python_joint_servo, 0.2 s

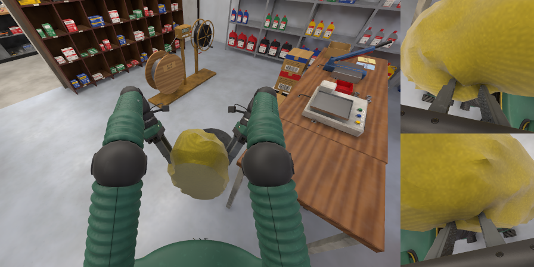R joints -23 41 -45 73 -134 -114 80, 453 -103 988, -46 47 -75, 85 -1 -53, 41. L joints -17 38 -36 73 -138 -110 84, 461 112 987, -42 -47 -77, -86 -6 50, 42. Torso joints 510. Base. Head 0 47. Camera 114 -1 1497, 68 0 -73, 0 -100 0
right.servo_j([-0.402, 0.721, -0.780, 1.269, -2.336, -1.992, 1.390])
right.gripper.move(0.041)
left.servo_j([-0.305, 0.667, -0.633, 1.278, -2.409, -1.911, 1.462])
left.gripper.move(0.042)
torso.move(0.510)
base.move(0.000, 0.000, 0.000)
head.move(0.001, 0.822)

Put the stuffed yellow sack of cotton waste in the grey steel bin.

right.servo_j([-0.413, 0.712, -0.775, 1.287, -2.313, -1.983, 1.402])
right.gripper.move(0.039)
left.servo_j([-0.312, 0.657, -0.624, 1.298, -2.385, -1.906, 1.462])
left.gripper.move(0.039)
base.move(0.042, 0.043, -0.042)
